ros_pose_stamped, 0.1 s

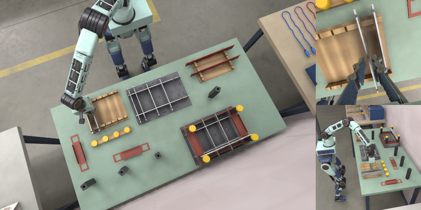R 484 -388 907, 0 0 -100, 1 -100 0, 18. Base. Camera 824 -124 2031, -20 10 -98, 38 92 2
pose: {position: {x: 0.4840, y: -0.3879, z: 0.9068}, orientation: {x: -1.000, y: -0.005, z: 0.000, w: 0.002}}
gripper: {position: 0.0180}
base: {forward: 0.0000, left: 0.0000, turn_left: 0.000}

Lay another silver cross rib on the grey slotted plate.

pose: {position: {x: 0.4877, y: -0.3884, z: 0.8868}, orientation: {x: -1.000, y: -0.005, z: -0.003, w: 0.001}}
